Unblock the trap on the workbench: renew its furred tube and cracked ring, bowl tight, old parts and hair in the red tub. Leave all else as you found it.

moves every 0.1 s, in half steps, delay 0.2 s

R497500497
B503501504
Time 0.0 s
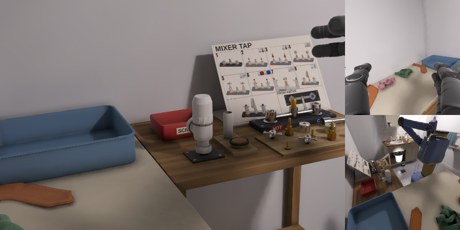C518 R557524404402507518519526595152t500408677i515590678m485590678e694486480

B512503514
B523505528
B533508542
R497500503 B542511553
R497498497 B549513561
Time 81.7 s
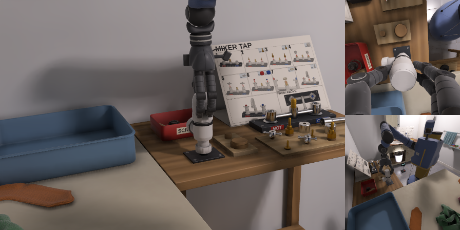C518 R518591545500600499496499400048t500464676i515534678m485534678e628496541

R505498496499590498500e499500498
R506498495500588500500e497496497
R505498493502588499500e497510505
R505498493500588500500e496504501
R505498493499588498500e496496495
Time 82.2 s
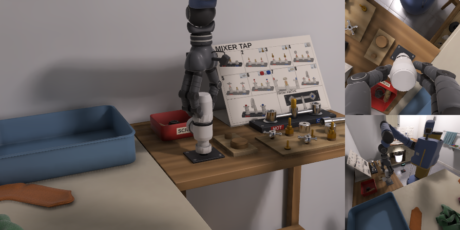C518 R519591545500600500424500435048t500465676i515534678m485535678e629497541

R505498493499588498500e494506502
R502498493499588498500e494512505
R502498493500590500500e495500497
R502498490502590499500t500513497
R501498492499590498500t500509498i500491498m500491498e492514507
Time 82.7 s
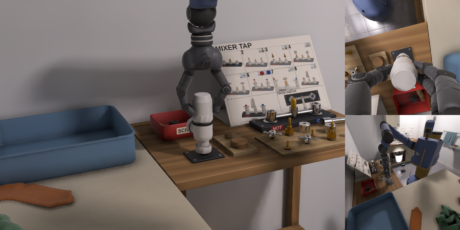C518 R519591545499600500401500512048t500466676i515536678m485536678e629496541

R499498493499588498500t500502500i500497500m500497500e493504501
R501498492499586498500t500499500i500501500m500501500e493502498
R501498492500562500500t500497500i500502500m500502500
R500498494500526500500t500496500i500502500m500502500
R502498499500476500500t500493500i500504500m500503500
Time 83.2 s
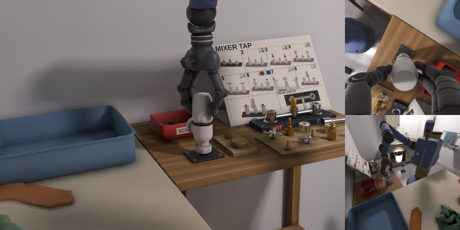C518 R519591544500600500436500577052t500465676i515539678m485539678e629498542

R502498499502430499500t500493500i500505500m500504500
R502498499502406499500
R499498498500400500500i500501500m500502500e495482486
R499498498500398500500
R499496498500398500500
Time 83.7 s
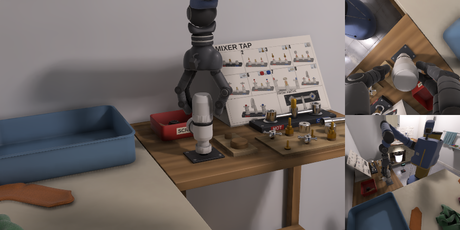C518 R519592544500600500404500529064t500457676i515543678m485543678e629494539

R500496500500398500500e497476481
R500498500500398500500
R499496498501398502500
R499498498501400502500e493476477
R497496500500398500500
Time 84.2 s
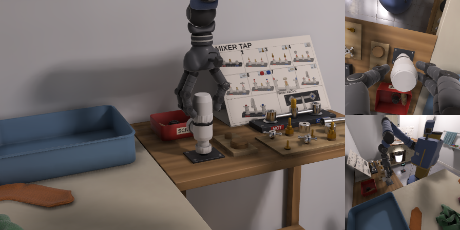C518 R519591545500600499421500439064t500456676i515543678m485543678e629488534

R497496497500396500500
R497498497501396502500e492470470
R499498498501394502500
R499494498501394502500
R497498497501396502500
